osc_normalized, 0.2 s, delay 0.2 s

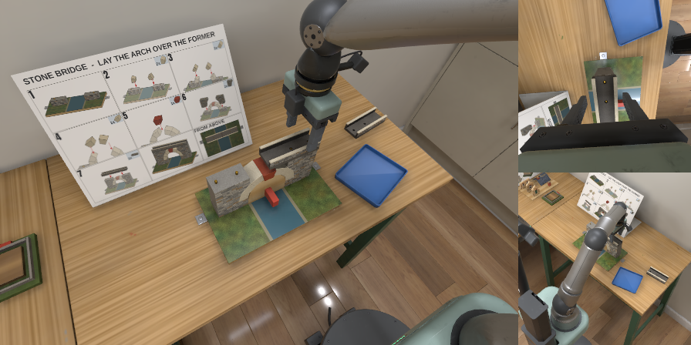R 546 106 168, 0 0 -100, -100 -1 0, 66. Camera 247 386 598, 48 -29 -82, -48 -88 3

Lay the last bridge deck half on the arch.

[0.058, -0.286, -0.054, 0.000, -0.002, 0.025, -0.19]
